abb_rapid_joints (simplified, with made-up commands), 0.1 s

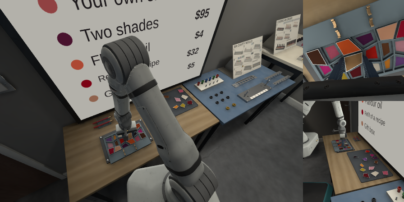R joints -32 39 128 0 12 27, 401 213 23, 0 0 -100, -9 100 0, 43. Torso joints 484. Base. Camera 1 136 774, 66 -11 -74, -17 -99 0
MoveAbsJ [-32.0,39.4,128.0,-0.2,12.4,27.1], v10, fine, tool0;
g_MoveTo 43.5;
Set_torso [484.2];
Set_base [0.0,0.0,0.0];

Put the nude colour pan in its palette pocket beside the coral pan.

MoveAbsJ [-32.0,39.4,128.0,-0.1,12.4,26.9], v10, fine, tool0;
g_MoveTo 57.1;
